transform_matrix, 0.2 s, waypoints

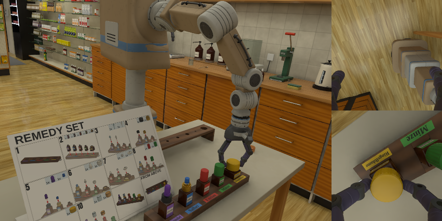R 127 -621 73, 0 0 -100, -94 33 0, 44, tips 0 -30 146, 0 30 147. L 345 322 418, 0 0 -100, 0 -100 0, 126, tips 0 75 146, 0 -74 147. Base. Camera -507 -1236 547, 46 82 -33, 88 -47 6
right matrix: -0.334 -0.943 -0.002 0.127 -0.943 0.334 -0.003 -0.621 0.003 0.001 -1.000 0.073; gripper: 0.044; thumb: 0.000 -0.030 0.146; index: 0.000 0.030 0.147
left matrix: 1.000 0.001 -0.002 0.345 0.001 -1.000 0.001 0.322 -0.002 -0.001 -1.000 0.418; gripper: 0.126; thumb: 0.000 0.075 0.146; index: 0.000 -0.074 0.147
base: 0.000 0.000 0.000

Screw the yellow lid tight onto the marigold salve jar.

right matrix: -0.335 -0.942 -0.003 0.127 -0.942 0.335 -0.003 -0.621 0.004 0.002 -1.000 0.072; gripper: 0.028; index: 0.000 0.028 0.147
left matrix: 1.000 0.001 -0.002 0.344 0.001 -1.000 0.001 0.322 -0.002 -0.001 -1.000 0.418
